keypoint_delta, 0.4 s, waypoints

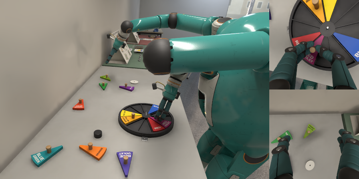R -140 281 1159, -43 82 38, 21 -32 92, 126, tips 0 -75 146, 12 74 147, -12 74 147. L 128 416 656, -33 93 -19, 8 23 97, 4, tips 0 11 145, 12 -8 146, -12 -12 147. Base. Camera 460, 2 41 91, 100 -5 0

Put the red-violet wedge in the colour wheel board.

R493520504505492521487509472t500516500i500481500m500481500 L500501500500501506499498494t500504500i500496500m500496500 B500500500
